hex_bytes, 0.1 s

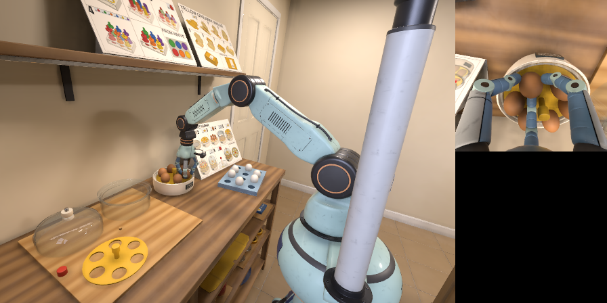R -167 459 922, -1 100 1, -82 0 -58, 39, tips 0 -28 147, 23 14 147, -23 15 147. Base. Camera 540, 3 34 94, 100 -8 0

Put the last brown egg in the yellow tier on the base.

8007FF7B78008008009BD8007A880184A82D8007B582D801800800800
